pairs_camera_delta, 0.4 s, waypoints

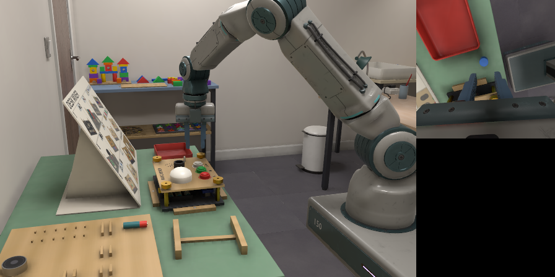R -38 16 1144, 0 96 29, 100 -1 5, 33. Base. Camera 423, 0 -96 -29

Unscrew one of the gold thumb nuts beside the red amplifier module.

position x=+8 y=-8 z=-29 rotation rx=-0.1 ry=+47.9 rz=+14.4 | base forward=+0 left=+0 turn_left=+0.0
